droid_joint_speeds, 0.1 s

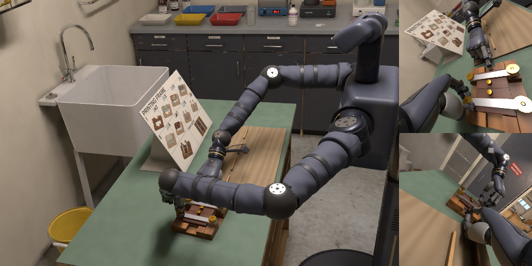R joints 94 -11 -131 61 -159 -23 -99, 513 243 -4, 0 35 -94, 1 94 35, 0, tips 33 78 94, 28 110 121, 5 40 64, -10 37 59, -22 38 54. L joints 73 67 -74 74 115 -68 -61, 559 409 55, 1 0 -100, -50 87 0, 14, tips 22 -33 124, 24 -62 125, 6 -62 125, -10 -41 57, -22 -42 51. Torso joints 656. Base. Camera 15 1370 966, 37 -79 -50, -92 -38 -8

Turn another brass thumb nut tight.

[0.00, 0.00, 0.00, -0.01, 0.00, 0.00, 0.00, 1.00, 0.000, 0.000, 0.000, 0.000, 0.000, 0.000, 0.000, 0.000, 0.000, 0.000, 0.000, 0.000, 0.000, 0.000, 0.000, -0.04, 0.07, 0.00, 0.09, -0.02, 0.16, 0.30, 1.00, 0.063, 0.115, 0.062, 0.011, -0.060, 0.021, 0.001, -0.051, 0.020, 0.000, 0.000, 0.000, 0.000, 0.000, 0.000, 0.000, 0.000, 0.000, 0.00]
